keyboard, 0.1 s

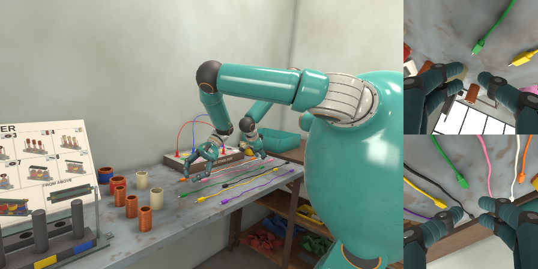R 316 334 1121, 46 74 50, -42 -31 85, 17, tips 0 -17 145, 12 17 147, -12 17 147. L -23 335 810, -52 73 -44, 83 32 -45, 17, tips 0 17 145, 12 -17 147, -12 -16 146. Base. Camera 411, 1 21 98, 100 -5 0

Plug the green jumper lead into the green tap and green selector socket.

R> d1 f4 s1 L> f4 s1 x1
